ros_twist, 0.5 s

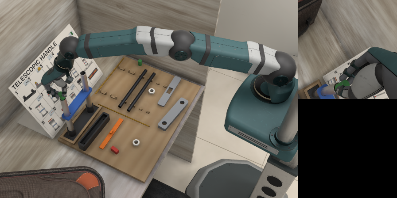R 699 409 312, -18 -7 -98, 86 48 -19, 11, tips 15 32 124, 21 56 125, 4 59 125. Base. Camera -82 989 1456, 34 -51 -79, -83 -56 1

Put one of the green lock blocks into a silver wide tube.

twist: {linear: {x: -0.006, y: -0.003, z: -0.020}, angular: {x: 0.15, y: -0.22, z: 0.00}}
gripper: {position: 0.000}
thumb: {thumb_x: 0.000, thumb_y: 0.000, thumb_z: 0.000}
index: {index_x: 0.000, index_y: 0.000, index_z: 0.000}
middle: {middle_x: 0.000, middle_y: 0.000, middle_z: 0.000}
cmd_vel: {linear: {x: 0.000, y: 0.000}, angular: {z: 0.000}}
